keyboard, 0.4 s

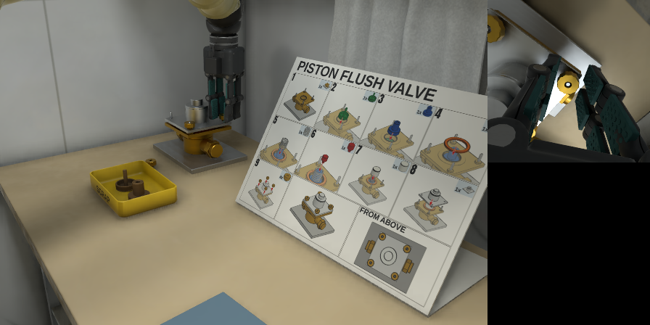R -45 325 1104, -1 100 0, 82 0 -57, 30. Camera 437, 0 38 92, 100 0 0

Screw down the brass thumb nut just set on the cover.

> i1 q46
